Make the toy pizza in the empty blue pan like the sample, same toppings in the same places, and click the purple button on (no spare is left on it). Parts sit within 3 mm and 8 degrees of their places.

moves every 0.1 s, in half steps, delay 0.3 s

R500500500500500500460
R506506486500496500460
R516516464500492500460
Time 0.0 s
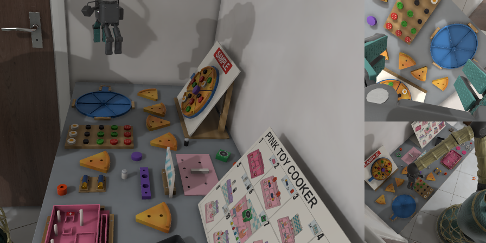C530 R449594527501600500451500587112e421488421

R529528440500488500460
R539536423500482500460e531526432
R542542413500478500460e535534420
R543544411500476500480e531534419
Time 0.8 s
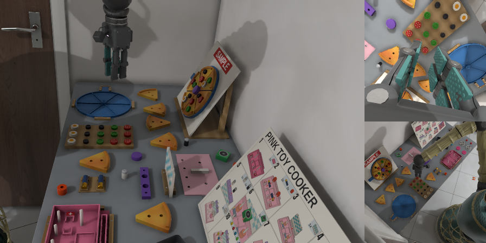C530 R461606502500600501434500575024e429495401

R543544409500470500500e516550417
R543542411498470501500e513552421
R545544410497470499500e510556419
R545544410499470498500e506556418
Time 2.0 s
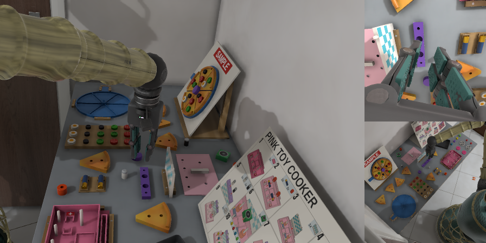C530 R490636441500600501401499516024e435532345

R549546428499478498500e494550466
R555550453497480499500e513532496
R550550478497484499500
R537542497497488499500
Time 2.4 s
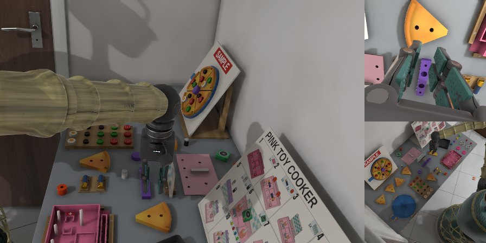C530 R500646421500600501400500495024e432547332

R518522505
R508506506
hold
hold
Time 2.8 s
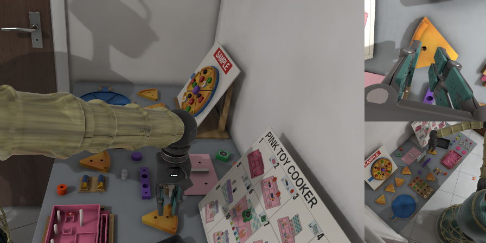C530 R510656417499600500401499484024e436552333

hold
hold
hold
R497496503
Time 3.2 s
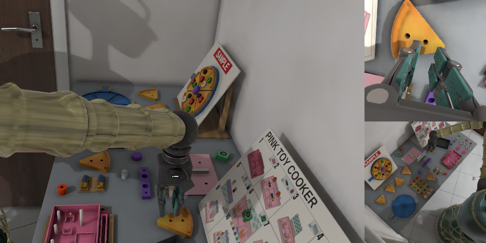C530 R510657417500600500401500484024e437552334

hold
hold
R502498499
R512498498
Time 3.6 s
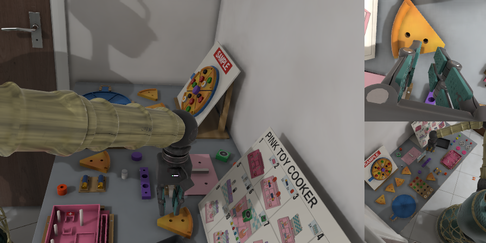C530 R510656417500600500401500484024e437551334

R526500496500502500500
R537502492500504500500
R545504490500504500500e517508515
R548504491502504499500e517508515
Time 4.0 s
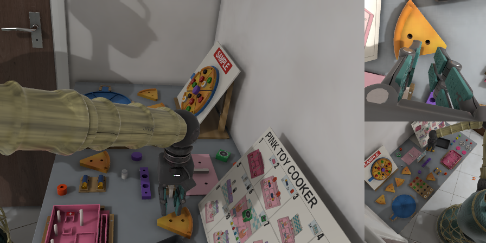C530 R512656417500600500401500485024e437551335

R543508491502504499500e516504516
R528512495499504498500e513502515
R510516499
R500516500
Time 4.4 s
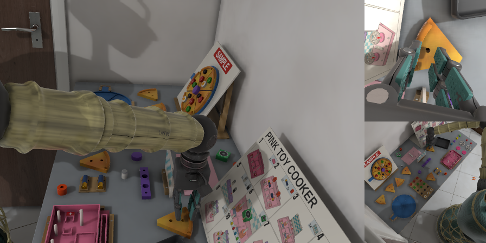C530 R522657415499600500401499488024e441552339

R500512500
hold
hold
R498500501500500500486
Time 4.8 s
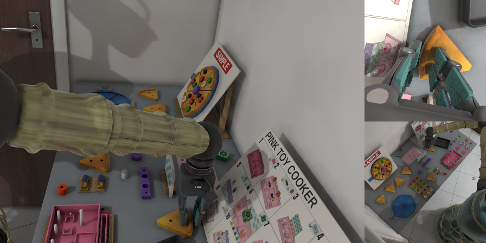C530 R524661414500600500401500489024e443553341

hold
hold
hold
hold
